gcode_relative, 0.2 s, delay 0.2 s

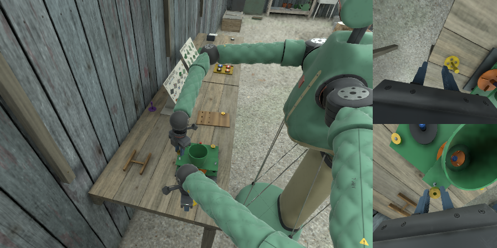R 670 239 167, 0 0 -100, -85 53 0, 26. L 571 479 121, 0 -1 -100, 19 -98 1, 36. Base. Camera 484 890 944, 17 -73 -66, -97 -24 2

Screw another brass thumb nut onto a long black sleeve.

T1 G91 G1 X0.1 Y-0.9 Z-8.9 A0.0 B0.0 C0.0 S0.0
